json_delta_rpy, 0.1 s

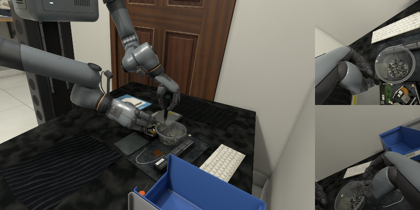R 545 -19 635, 30 81 -50, 94 -35 1, 8, tips 17 29 123, 25 64 125, 6 44 75, -13 40 67. L 526 126 621, -5 3 -100, -89 -46 3, 8, tips 16 -34 123, 25 -58 124, 6 -59 124, -14 -43 56. Base. Camera 883 -468 960, -50 74 -44, 81 59 7

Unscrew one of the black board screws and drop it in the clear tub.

{"left": {"position": {"x": 0.3, "y": 0.4, "z": 0.1}, "rotation": {"roll": -0.2, "pitch": 0.5, "yaw": -11.8}, "grip": 0.00}}
